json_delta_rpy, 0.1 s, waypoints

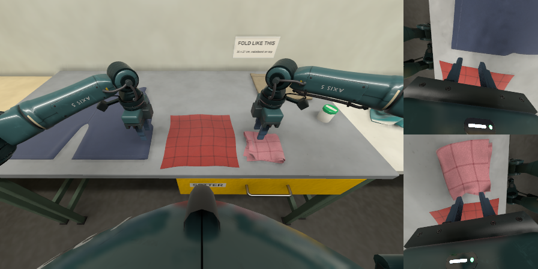R 481 -201 934, 0 -1 -100, -100 0 0, 38. L 484 200 926, 0 -1 -100, 100 0 0, 38. Base. Head 0 48. Camera 108 0 1332, 67 0 -74, 0 -100 0

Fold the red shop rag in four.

{"right": {"position": {"x": 43.0, "y": 64.0, "z": -36.0}, "rotation": {"roll": 0.2, "pitch": -0.6, "yaw": 0.5}}, "left": {"position": {"x": 31.9, "y": -59.4, "z": -31.3}, "rotation": {"roll": 0.0, "pitch": 0.0, "yaw": 0.4}}, "base": {"forward": -0.2, "left": 0.0, "turn_left": 0.0}, "head": {"pan": 0.0, "tilt": -0.4}}
